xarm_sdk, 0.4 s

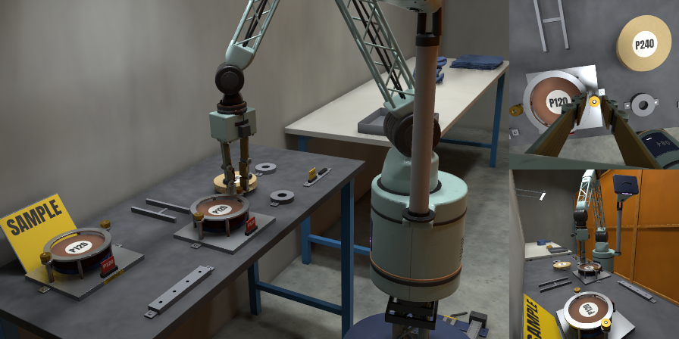R 522 217 955, 0 0 -100, -46 -89 0, 38. Base. Camera -128 1652 1619, 36 -86 -36, -93 -36 -6
arm.set_servo_cartesian([522.0, 217.5, 955.5, -179.9, 0.0, -27.4])
arm.set_gripper_position(183)
base.move(0.0, 0.0, 0.0)

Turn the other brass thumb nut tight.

arm.set_servo_cartesian([521.7, 217.3, 955.6, -180.0, 0.1, 7.0])
